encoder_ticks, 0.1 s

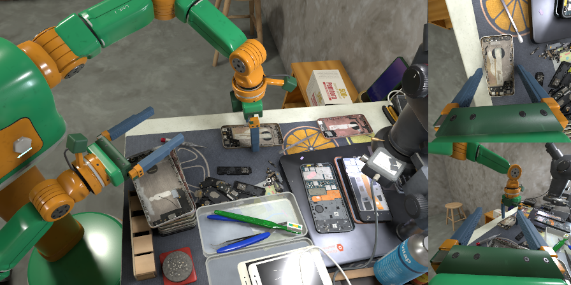R joints 25 2 -67 114 -147 28 -5, 255 237 147, 15 99 2, 99 -15 -1, 80. L joints -38 107 19 86 98 -65 -132, 354 430 20, 12 11 -99, 68 -74 0, 80. Torso joints 644. Camera 565 -36 640, -34 49 -80, 80 61 4
2331,2076,1290,3340,377,2364,1993,80,1620,3269,2269,3031,3164,1304,544,80,644

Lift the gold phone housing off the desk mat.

2331,2076,1289,3340,377,2364,1993,80,1602,3271,2269,3027,3166,1321,542,80,644
